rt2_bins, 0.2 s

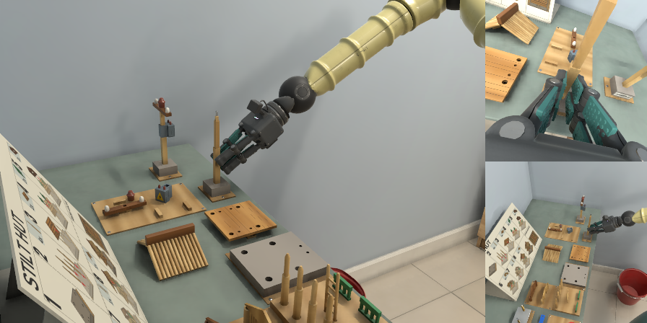R 744 -257 76, 58 58 -57, 71 -70 0, 11. Camera 435 655 519, 25 -87 -42, -96 -29 2

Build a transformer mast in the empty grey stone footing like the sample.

0 128 128 120 128 128 128 255
